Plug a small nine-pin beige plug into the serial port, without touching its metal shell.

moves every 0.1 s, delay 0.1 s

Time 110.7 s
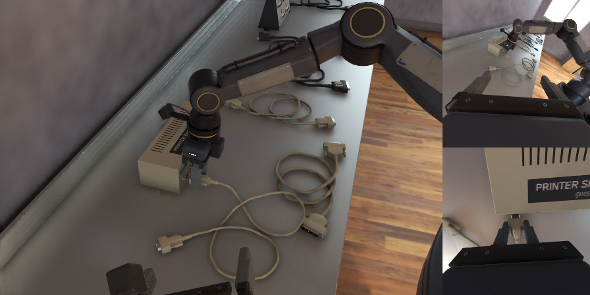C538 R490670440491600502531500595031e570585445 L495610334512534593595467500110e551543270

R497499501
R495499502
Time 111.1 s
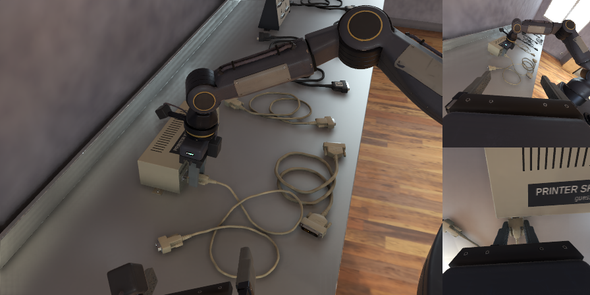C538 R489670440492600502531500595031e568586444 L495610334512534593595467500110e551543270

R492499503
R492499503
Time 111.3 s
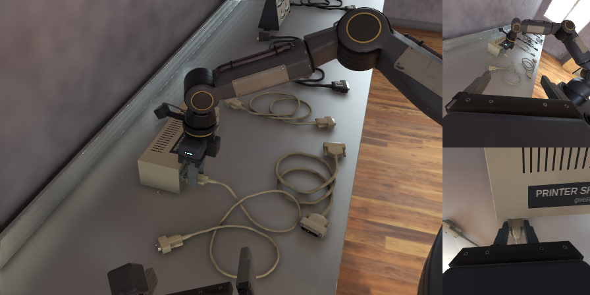C538 R489670440493600502531500595031e567587443 L495610334512534593595467500110e551543270

R494499502
hold
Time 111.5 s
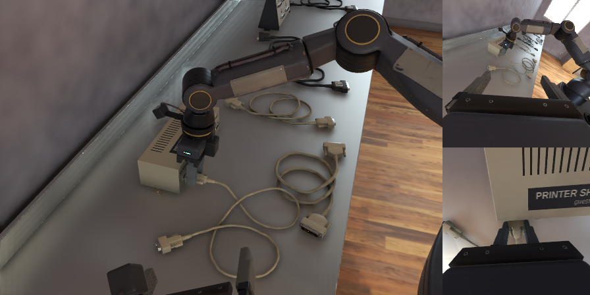C538 R488670441493600502531500595031e567588443 L495610334512534593595467500110e551543270

hold
R496499502
R497499501
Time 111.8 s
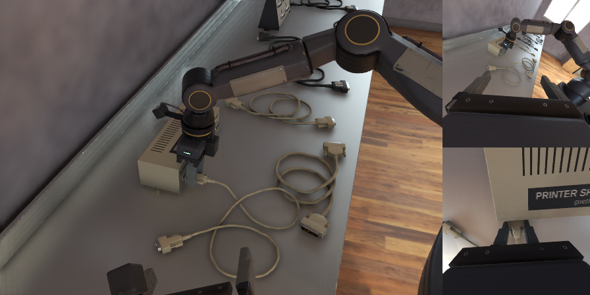C538 R488670441493600502531500595031e567588443 L495610334512534593595467500110e550543270

R499499501
R501499500
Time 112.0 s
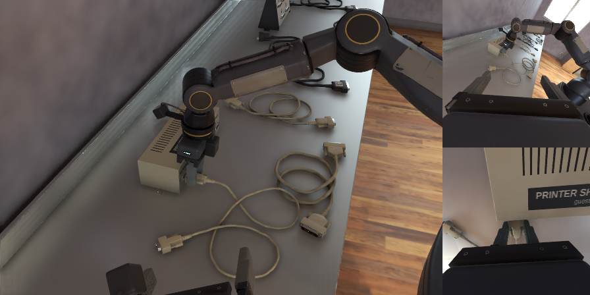C538 R488670441493600502531500595031e567587443 L495610334512534593594467500110e550543270

R502499500
R502499499
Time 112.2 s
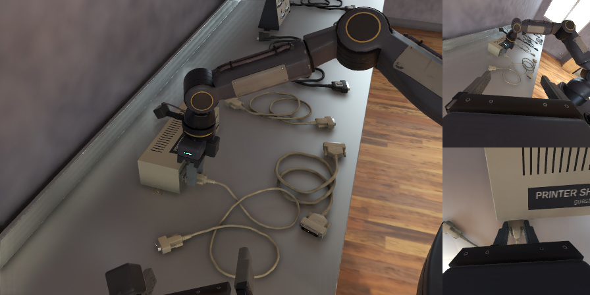C538 R488670441491600503531500595031e567587443 L495610334512534593594467500110e551543270

hold
hold
R502499499500500500521
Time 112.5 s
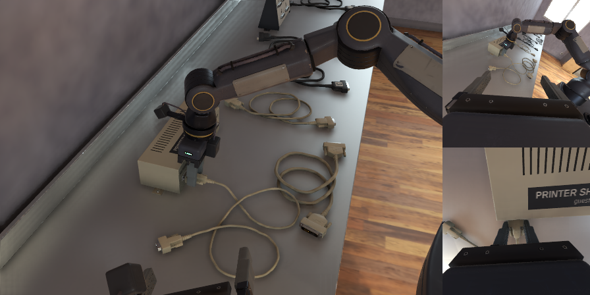C538 R488670441491600503531500595031e568586444 L495610334512534593595467500110e551543270

hold
hold
hold
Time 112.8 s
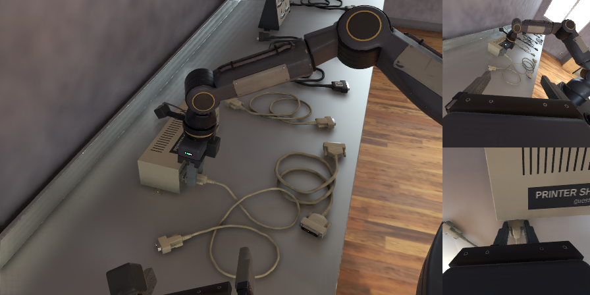C538 R488670440491600503531500595034e568586444 L495610334512534593595467500110e551543270

hold
hold
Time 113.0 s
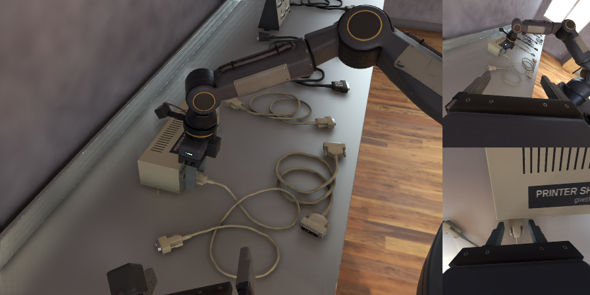C538 R489670440491600503531500595052e568586444 L495610334512534593595467500110e551543270

R502495500
R504488499
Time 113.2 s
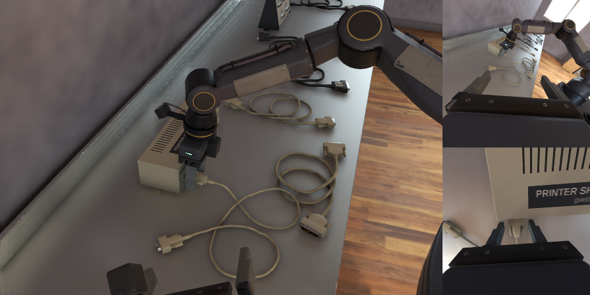C538 R489670440491600503531500595052e568586444 L495610334512534593595467500110e551543270

R506480498501500503500
R508475498503501509500e521477509
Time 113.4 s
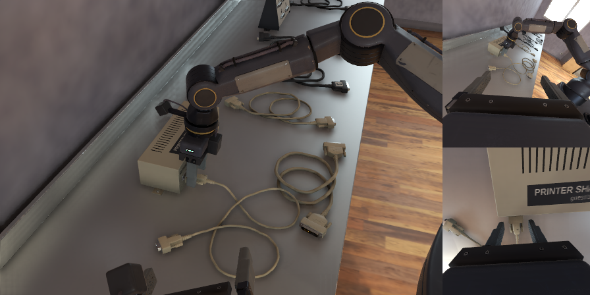C538 R489667440491600503531500595052e569585444 L495610334512534593595467500110e551543270

R510473498504501514500e529470510
R512474497505501516500e531466506
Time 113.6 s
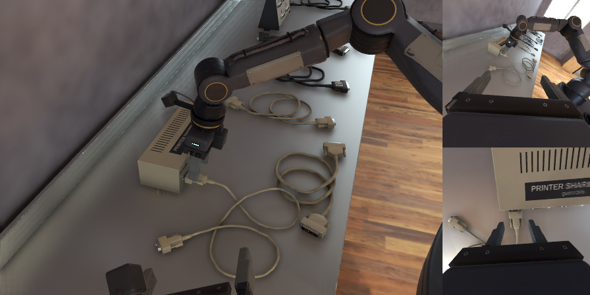C538 R491662440483598506532500595052e573579445 L495610334512534593594467500110e551543270

R513477496506501516500
R515478494506500517500
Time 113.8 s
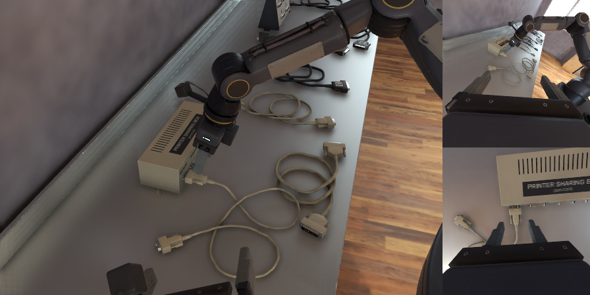C538 R493656439471595510533500595052e580572447 L495610334512534593594467500110e551543270

R516480494505500516500
R517481494505500516500
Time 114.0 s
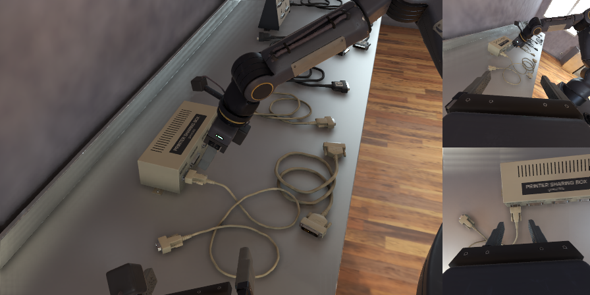C538 R496652438460590514533499595052e586565446 L495610334512534593594467500110e551543270

R516485495504501513500
R515489495502500508500
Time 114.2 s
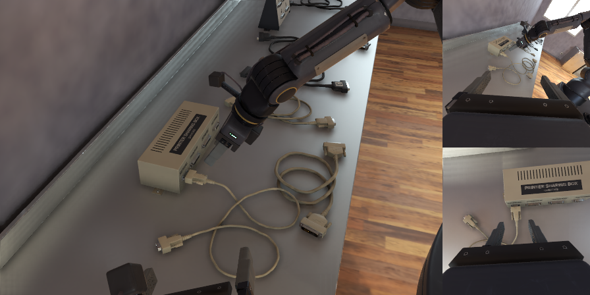C538 R500649437450585518533499594052e592558444 L495610334512534593595467500110e551543270

R510494497501500504500
R505497499
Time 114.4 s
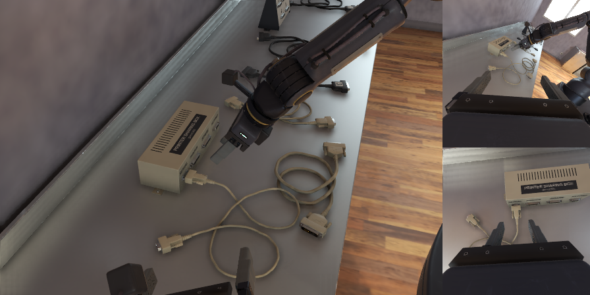C538 R502647436446582519533500594052e595554442 L495610334512534593595467500110e551543270

hold
hold
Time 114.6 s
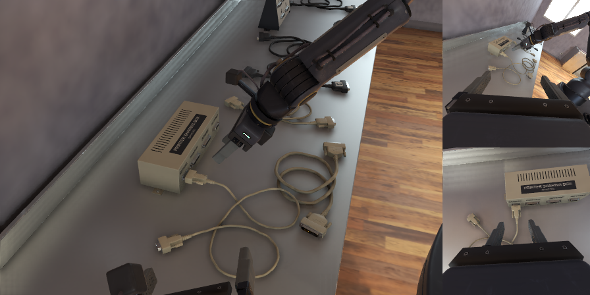C538 R503646435445582519533500594052e596552441 L495610334512534593595467500110e551543270

hold
hold
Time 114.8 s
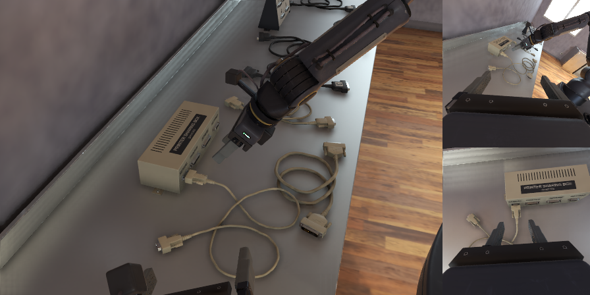C538 R503646436446582519533500594052e596552441 L495610334512534593595467500110e551543270

hold
hold
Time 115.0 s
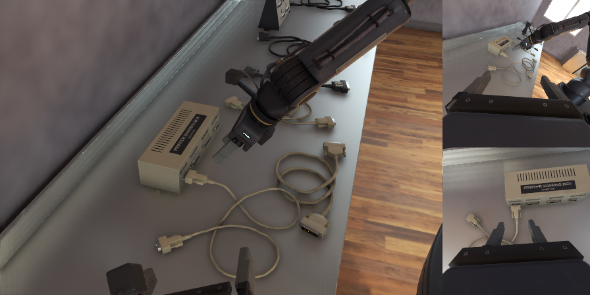C538 R503646436446582519533500594052e596552441 L495610334512534593595467500110e551543270

hold
hold
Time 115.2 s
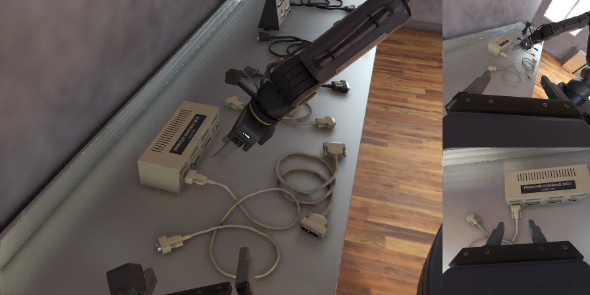C538 R503646436446582519533500594052e596552441 L495610334512534593595467500110e551543270

done
